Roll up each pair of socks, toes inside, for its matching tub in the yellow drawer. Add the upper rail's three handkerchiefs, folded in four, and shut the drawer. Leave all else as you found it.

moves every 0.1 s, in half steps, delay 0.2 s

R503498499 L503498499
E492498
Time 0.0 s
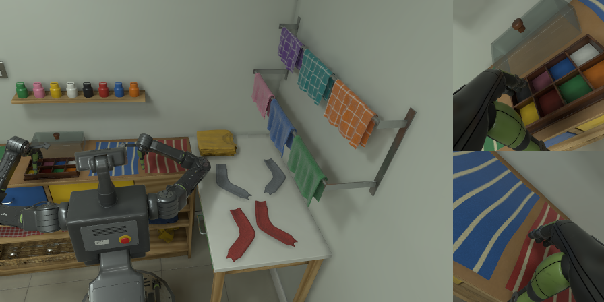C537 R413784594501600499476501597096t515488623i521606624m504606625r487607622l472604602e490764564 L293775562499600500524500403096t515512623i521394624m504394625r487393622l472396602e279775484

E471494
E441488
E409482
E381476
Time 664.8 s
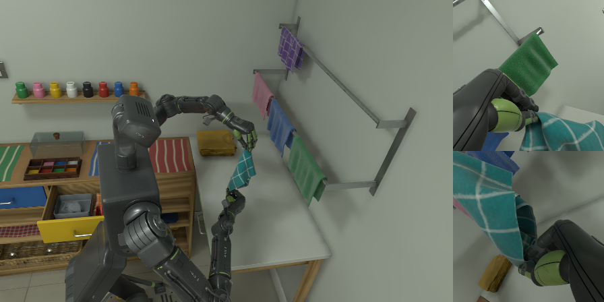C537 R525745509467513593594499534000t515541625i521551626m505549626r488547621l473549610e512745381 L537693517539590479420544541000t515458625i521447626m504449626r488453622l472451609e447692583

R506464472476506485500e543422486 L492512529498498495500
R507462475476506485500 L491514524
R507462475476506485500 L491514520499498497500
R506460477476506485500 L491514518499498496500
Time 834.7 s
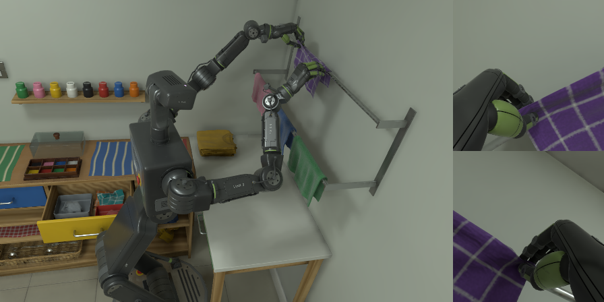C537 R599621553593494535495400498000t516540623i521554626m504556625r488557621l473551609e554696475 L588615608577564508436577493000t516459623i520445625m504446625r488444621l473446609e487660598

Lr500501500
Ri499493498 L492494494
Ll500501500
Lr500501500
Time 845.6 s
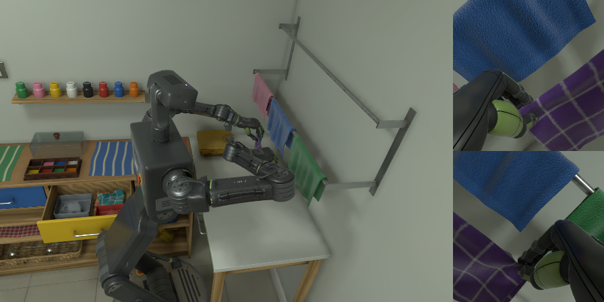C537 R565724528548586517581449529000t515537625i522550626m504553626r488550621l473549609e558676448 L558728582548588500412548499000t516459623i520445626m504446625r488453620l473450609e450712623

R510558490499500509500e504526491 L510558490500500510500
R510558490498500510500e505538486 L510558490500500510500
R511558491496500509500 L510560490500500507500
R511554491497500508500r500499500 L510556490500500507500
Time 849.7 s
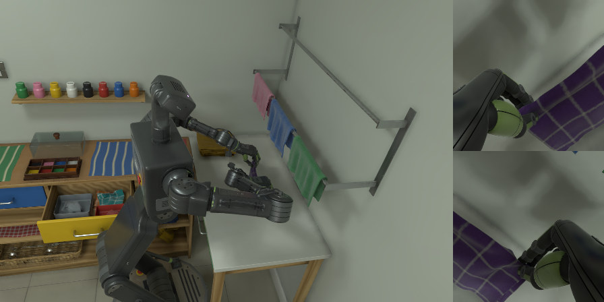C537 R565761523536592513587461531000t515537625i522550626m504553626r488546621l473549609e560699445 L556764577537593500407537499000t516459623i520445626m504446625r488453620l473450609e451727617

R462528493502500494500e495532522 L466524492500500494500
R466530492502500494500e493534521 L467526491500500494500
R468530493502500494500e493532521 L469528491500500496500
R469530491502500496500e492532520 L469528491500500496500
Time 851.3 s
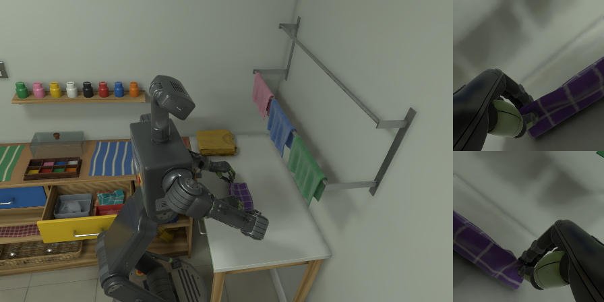C537 R536787518553582519578443528000t515537625i522550626m504553626r488546621l473549609e546737455 L529788572557583500417557499000t516459623i520445626m504446625r488453620l473450609e419740608

R465520490504500491500e453552478 L464516492501500492500
R467518491503500493500e459540485 L468512493501500492500
R473512493502500494500e468528489 L474508494500500494500
R483508495502500494500e477520493 L483506495
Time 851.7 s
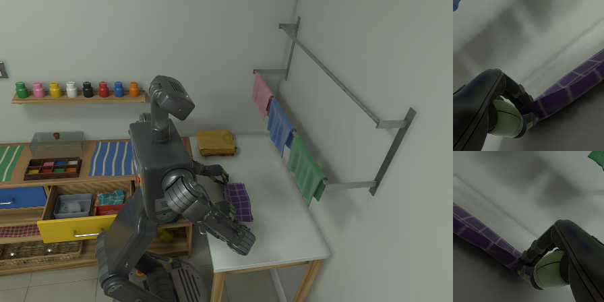C537 R528792516558578521574438526000t515537625i522550626m504553626r488545621l473549609e535751448 L522792571562578501422562499000t516459623i520445626m504446625r488453620l473450609e410743602

R491504496e487510495 L491502496501500498500
hold
L501498498
hold
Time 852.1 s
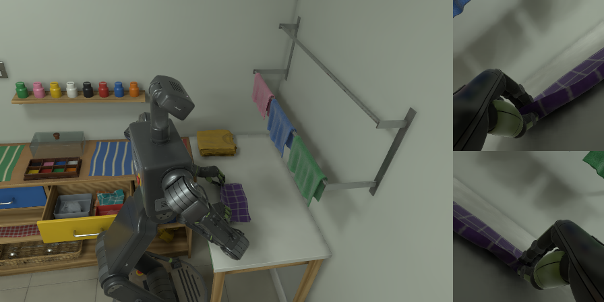C537 R525793516561576522572435526000t515537625i522550626m504553626r488545621l473549609e530756446 L519793570564577501423564499000t516459623i520445626m504446625r488453620l473450609e405744599

hold
hold
L501498498
R501500498
hold
L501498498
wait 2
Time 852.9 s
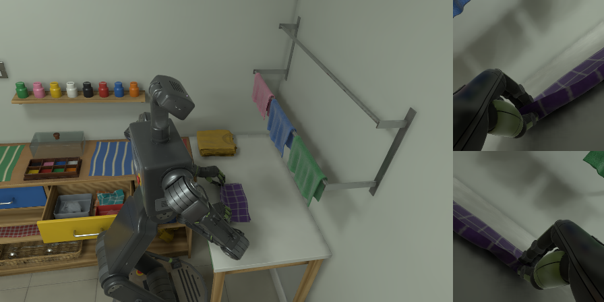C537 R525794516561576522572435526000t515537625i522550626m504553626r488545621l473549609e530755446 L519793570564577501423564499000t516459623i520445626m504446625r488453620l473450609e405744599

Rt501512497i499495498r500501500l500501500 Lt501483493i500511496m500504498r500499501l500499500
Rt500507498i499500499m500499499r500505500l499505500e496506494 Lt500491497i500506498m500501499r500495501l499496500
Rt500502499i500507501m500502499r500508500l499507500 Lt499501500i500501499m500498500r500492501l499493500
Rt500500499i500507500m500503499r500508500l500508500 Lt499504501i500499500r500492501l500495500
R501496498i500508500m500503500r500507500l500506500 Lt499504501m500498501l500495500
Ri500505499 Lt499504501m500499500
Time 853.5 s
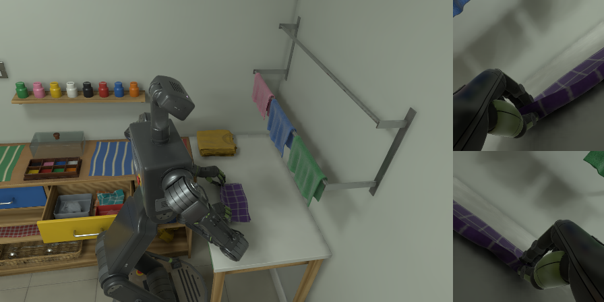C537 R525794516561576522572435526001t515537625i521552626m504554625r488551621l472554609e529756445 L519793570564577501423564499000t516460624i521445625m504444625r488447621l472445609e405744599

Ri500501499 Lt500501500
hold
Rt500496500i500503500m500504500r500505500l500504500e494502493 Lt500504500i500495500m500496500r500495500l500496500
R499496497i500503500 L499496497
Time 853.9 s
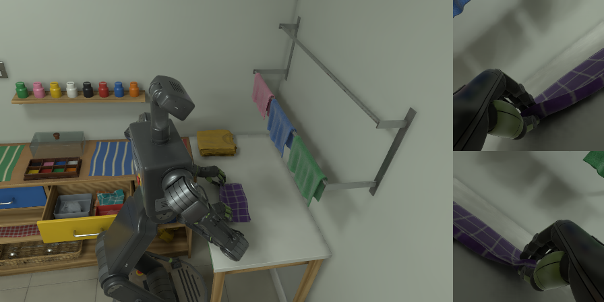C537 R525793516561576522572435526005t515537624i521558625m504557625r488557621l472559609e529756445 L519793570564577501423564499004t515463624i521444626m504443625r487443622l472441609e405744599

R495494496t500492500i500507500m500507500r500508500l500508500e489508489 L494494498t500508500i500492500m500492500r500492500l500493500
R491494496e486512486 L490492498
R482490490t500494500i500506500m500506500r500505500l500506500e481514483 L480488496t500506500i500495500m500494500r500495500l500494500
R470480483e476516479 L467480497501502503500i500497500r500497500
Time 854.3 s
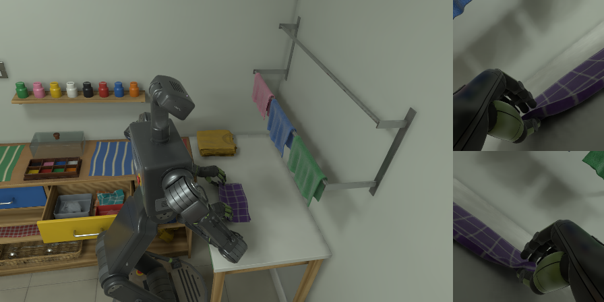C537 R524793516561576522572435526016t515531624i521563625m504563625r488564621l472565609e528757444 L518792570564577501423564499017t515469624i521437626m504437625r487436622l472435609e405743599

R472476478499498502500t500497500i500503500m500503500r500503500l500503500e475514472 L467474497501504509500t500503500i500497500m500498500r500497500l500497500
R489474480l500501500e484506465 L485470494501510518500
R505476483499496502500t500498500m500501500l500501500e493500465 L499472491501514524500m500499500l500499500
R511478485e499496467 L506474492502516527500
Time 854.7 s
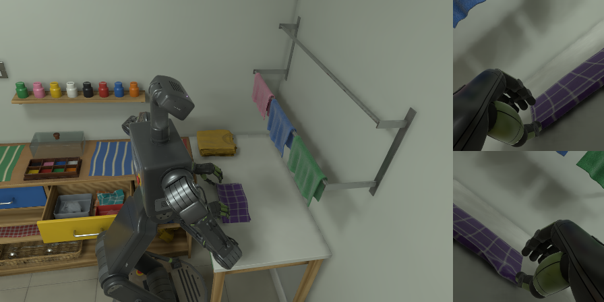C537 R519789512560577522572436527026t515527624i521567625m504568625r488568621l472570609e523760439 L512788570560580500420560501026t515474624i521433626m504433625r487432622l473430609e402737603

R510482487501496503500i500501500m500501500r500501500l500501500e502494470 L506478492502516527500t500501500i500499500m500499500r500499500l500499500
R508480486501496503500e502492470 L506480492503518525500
R510480482499496502500t500499500i500501500m500501500l500501500e501492466 L504480491503518523500t500501500i500499500m500499500r500499500l500499500
R510478480499496502500l500501500e497492460 L505478489503520523500t500501500l500499500
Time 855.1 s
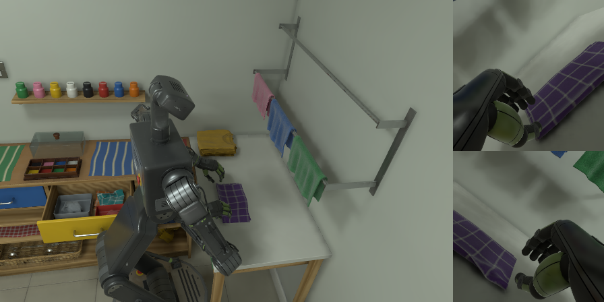C537 R521784510558578524573437529028t515525624i521568625m504569625r488569621l473571609e523759432 L512784568543590495411544512028t515474624i521432626m504432625r487431622l473429609e411725614

R514478478498494504500t500498500i500501500m500501500r500501500l500501500e494490452 L508480486502522520500t500502500i500498500m500498500r500499500l500498500
R519478475498494504500l500501500e495484446 L512480486504524517500r500499500
R523480475499494502500i500501500m500501500r500501500l500501500e502478449 L516480483505526515500t500502500i500498500m500498500r500498500l500498500
R528480475499494502500 L519480480505528513500
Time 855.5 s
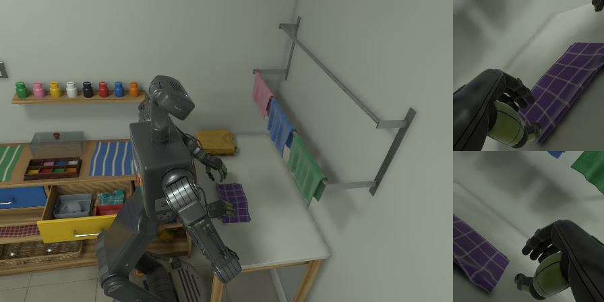C537 R524780506555580525573440532031t515524624i521569625m504570625r488570621l473572609e522757423 L513781566527596492408528528031t515476624i521430626m504430625r487430622l473428609e420717620

R530480476499492502500i500501500m500501500r500501500l500501500 L519482480506528511500t500502500i500499500m500498500r500498500l500498500
R532480476499492502500 L522484479505528509500i500499500
R532482475499494502500t500499500l500501500 L522486479505528509500t501502500i500498500m500498500r500498500l500498500
R532482475499494502500 L522488479503530508500
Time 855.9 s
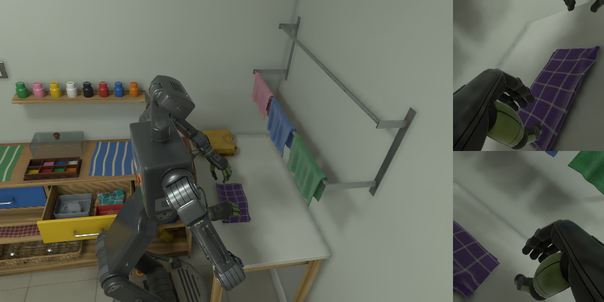C537 R530776501552581527572441537032t515523624i521570625m504571625r488571621l473573609e524751413 L516777562516598492414518548035t514478624i521428626m504428625r487428622l473426609e429715623

R534482475499492502500t500499500i500501500m500501500r500501500l500501500 L522490479504530506500t500502500i500498500m500498500r500498500l500498500
R535484478499492502500 L523492477505530504500
R535484478499492502500t500499500i500501500m500501500r500501500l500501500 L522494479503530503500t500502500i500498500m500498500r500498500l500498500
R534484480500490500500 L518496482503530503500t500502500
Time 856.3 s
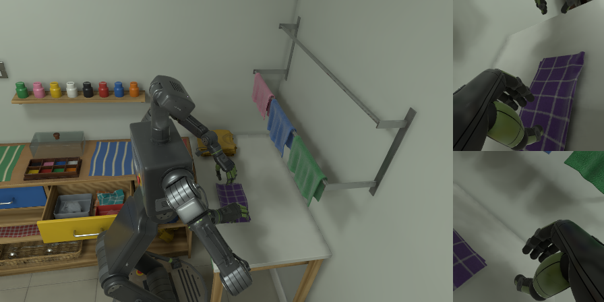C537 R537772496550582529571443541034t515523624i521571625m504571625r488572621l473574609e528741403 L521775557509599492426512566039t515480624i521426626m504426625r487426622l473424609e441714623

R531484483500488500500t501498500i500501500m500501500r500501500l500501500 L518498484502530501500t500503500i500498500m500498500r500498500l500498500
R530484484500488500500 L518498484501530498500t500502500
R530484484500490500500i500501500m500501500r500501500l500501500 L517500485501530498500t500502500i500498500m500498500r500498500l500498500
R531486487500488500500r500501500 L516500487503530499500
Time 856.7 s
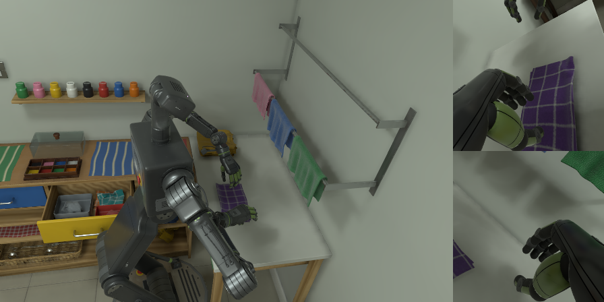C537 R545769492547582532568443547036t515521624i521572625m504572625r488573621l473575609e529729394 L526775554505600492443509582043t515482624i521424626m504424625r487423622l473421609e451715622

R531488487500488500500t500499500i500501500m500501500r500501500l500501500 L517500485502530501500t500502500i500498500m500498500r500498500l499498500
R535486484501488498500 L518500484502530501500
R537486483501488498500i500501500m500501500r500501500l500501500 L519500480502528501500t500502500i500498500r500498500l500498500
R540490482502490501500 L523502475502524501500m500499500l500499500
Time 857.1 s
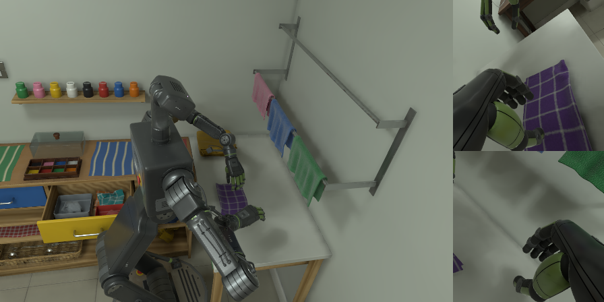C537 R552767489543582536564443553038t515520624i521573625m504573625r488574621l473576609e528719387 L530775550504600492463509593047t515484624i521422626m504422625r487422622l473419609e459717619

R533494483500494500500 L522504474504516502500
R522494488 L516508478506508500500
R509496495 L507506488506502500500
R501498498 L502502496
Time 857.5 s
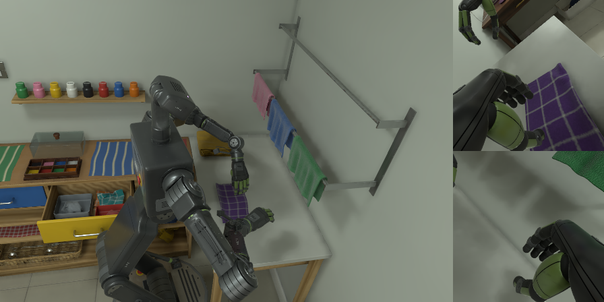C537 R560765486541582539560443556039t515520624i521574625m504574625r487575621l473576609e525711382 L535776545501600494478506597050t515485624i521421626m504421625r487420622l472418609e470719615

hold
R497498501
hold
hold
hold
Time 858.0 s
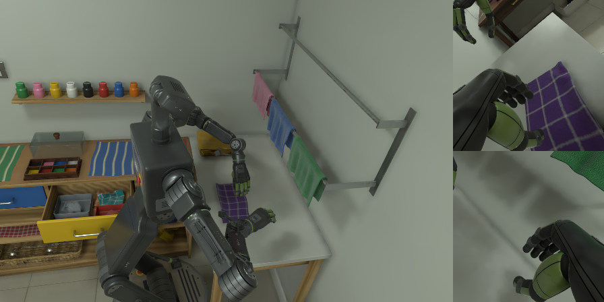C537 R561765485541582539560443556039t515520624i521574625m504574625r487575621l473576609e525710382 L535777544501600496479504598050t515485624i521421626m504421625r487420622l472418609e472719613

R497496503 L495500502
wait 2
R497498501
hold
L497500501502500501500
L497506501
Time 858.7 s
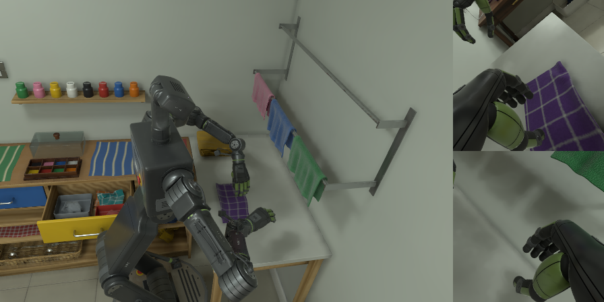C537 R561765485541582539560443556039t515520624i521574625m504574625r487575621l473576609e525710382 L535777545501600496478504598050t515485624i521421626m504421625r487420622l472418609e472719613

L497514501
L497524501502502501500
L497532501
L497536501503502499500
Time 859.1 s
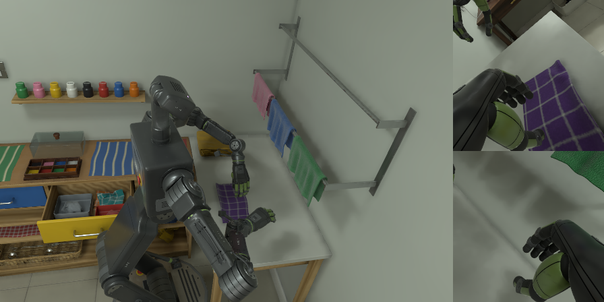C537 R561765485541582539560443556039t515520624i521574625m504574625r487575621l473576609e525710382 L535779545501600497478503598050t515485624i521421626m504421625r487420622l472418609e472720613

L497536501503504499500
L497532501
L497528501502502501500
L497522501e507504494
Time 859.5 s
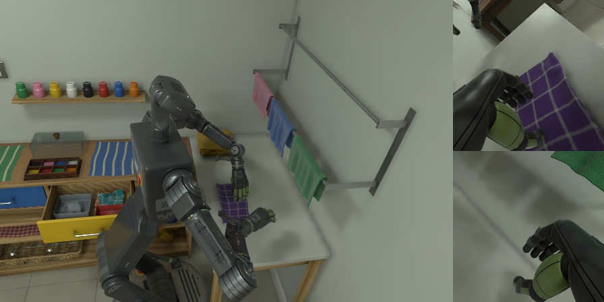C537 R561765485541582539560443556039t515520624i521574625m504574625r487575621l473576609e525710382 L535787545500600499481501598050t515485624i521421626m504421625r487420622l472418609e473724611

L500514500
L500506500
hold
hold
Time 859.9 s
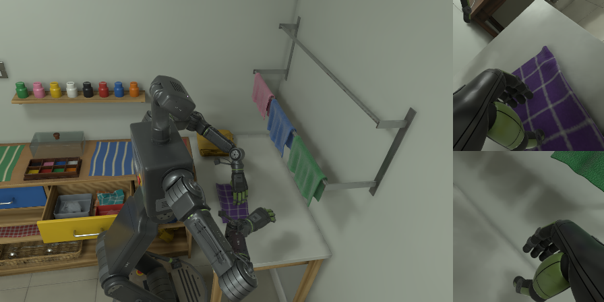C537 R561765485541582539560443556039t515520624i521574625m504574625r487575621l473576609e525710382 L535792545500600500481500598050t515485624i521421626m504421625r487420622l472418609e474725610

hold
L497500501
L497502501
L497506501
L498508499
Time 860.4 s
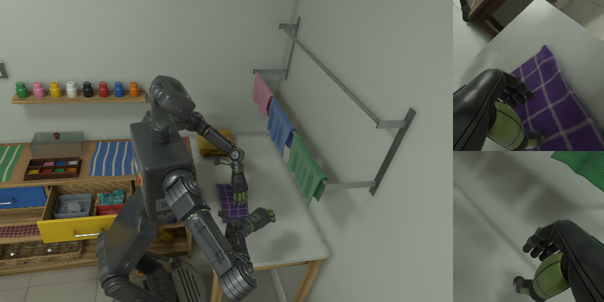C537 R561765485541582539560443556039t515520624i521574625m504574625r487575621l473576609e525710382 L535793545500600500481500598050t515485624i521421626m504421625r487420622l472418609e474725610

L498508499
L497506501
L497506501
L497506501
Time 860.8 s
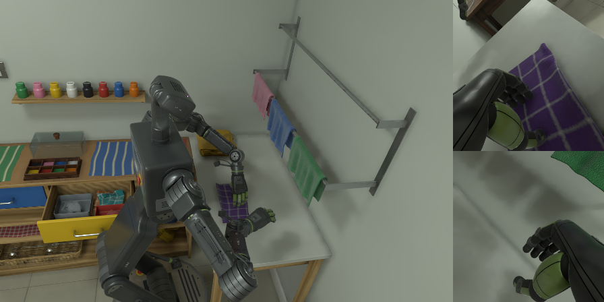C537 R561765485541582539560443556039t515520624i521574625m504574625r487575621l473576609e525710382 L535795545500600500481500598050t515485624i521421626m504421625r487420622l472418609e474726609

L497506501
L497508501
L497510501
hold
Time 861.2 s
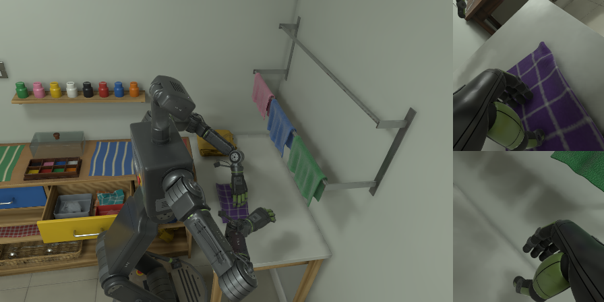C537 R561765485541582539560443556039t515520624i521574625m504574625r487575621l473576609e525710382 L535796545500600499481501598050t515486624i521421626m504421625r487420622l472418609e474727609

L497508503
L497506503i499499500
hold
hold
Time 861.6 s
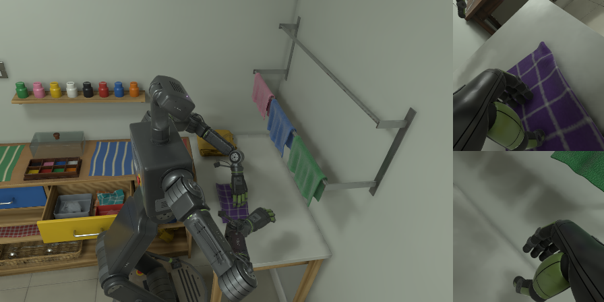C537 R561765485541582539560443556039t515520624i521574625m504574625r487575621l473576609e525710382 L535796545500600499481501598050t515486624i521421626m504421625r487420622l472418609e474727609

Lt500495501i500505500m500504501r500505500l500505500
Lt500495500m500505500
L497504501i500505500m500505500r500505500l500505500
Lt500495500i500505500m500505500r500505500l500505500
Lt500496500i500505500m500505500r500506500l500505500
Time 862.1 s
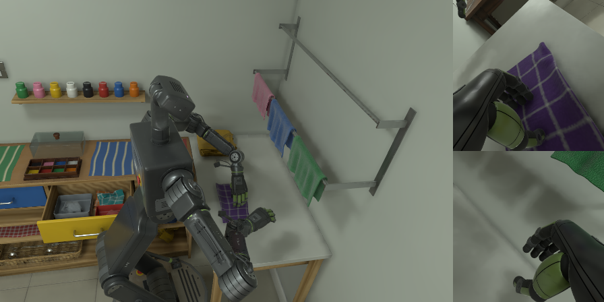C537 R561765485541582539560443556039t515520624i521574625m504574625r487575621l473576609e525710382 L535796545500600500481500598046t515485625i521424626m504424625r487424622l473422609e474727609

Lt500496500i500506500m500505500r500506500l500505500
Lt500495500i500506500m500505500r500506500l500505500
Lt500495500i500506500m500505500r500506500l500505500
Lt500495500i500506500m500505500r500506500l500505500
